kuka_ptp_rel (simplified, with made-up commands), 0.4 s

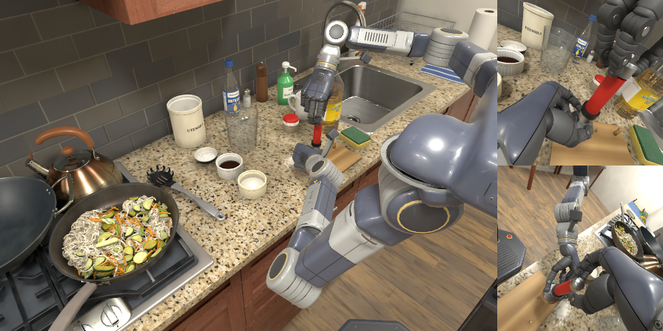R joints 33 87 -83 69 120 -84 -74, 504 -98 201, 1 0 -100, -33 95 0, 30, tips 15 24 124, 23 70 125, 6 69 125, -10 40 66, -21 39 60. L joints 36 33 -95 94 -13 -35 122, 504 -93 79, 23 -84 -49, -97 -26 -1, 16, tips 18 -25 125, 16 -69 125, 6 -43 73, -10 -40 65, -22 -39 59. Torso joints 695. Base. Camera -38 622 759, 60 -48 -64, -66 -75 -4

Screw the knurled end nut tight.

R: PTP_REL {A1 -13.44, A2 1.24, A3 -0.41, A4 -17.16, A5 -0.79, A6 -21.08, A7 -30.87}
R: GRIP(30.1)
L: PTP_REL {A1 0.01, A2 -0.16, A3 -0.03, A4 -0.01, A5 -0.21, A6 -0.01, A7 0.02}
L: GRIP(16.4)
